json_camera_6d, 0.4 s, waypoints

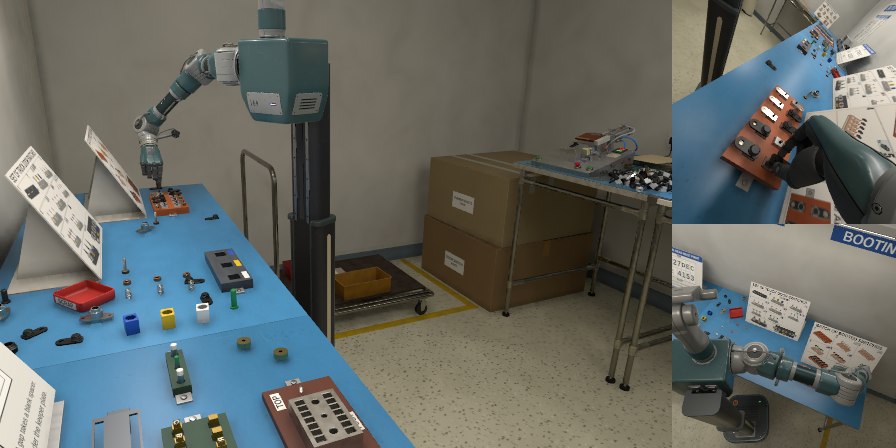R -651 -147 1853, -2 95 30, 42 28 -87, 2, tips 15 34 124, 16 57 126, 7 45 63, -10 43 56, -22 42 51. Base. Camera 1389, 1 -95 -30
{"arm": {"position": [-0.651, -0.147, 1.853], "rotation": [0.909, -0.112, 0.402, 0.417, 0.278, -0.865], "gripper": 0.002, "thumb": [0.015, 0.034, 0.124], "index": [0.016, 0.057, 0.126], "middle": [0.007, 0.045, 0.063], "ring": [-0.010, 0.043, 0.056], "little": [-0.022, 0.042, 0.051]}, "base": [0.000, 0.000, 0.000]}

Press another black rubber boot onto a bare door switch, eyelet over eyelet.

{"arm": {"position": [-0.652, -0.136, 1.856], "rotation": [0.909, -0.112, 0.401, 0.416, 0.278, -0.866], "gripper": 0.001, "thumb": [0.016, 0.043, 0.122], "index": [0.017, 0.048, 0.123], "middle": [0.007, 0.045, 0.063], "ring": [-0.011, 0.043, 0.057], "little": [-0.021, 0.042, 0.051]}, "base": [0.000, 0.000, 0.000]}
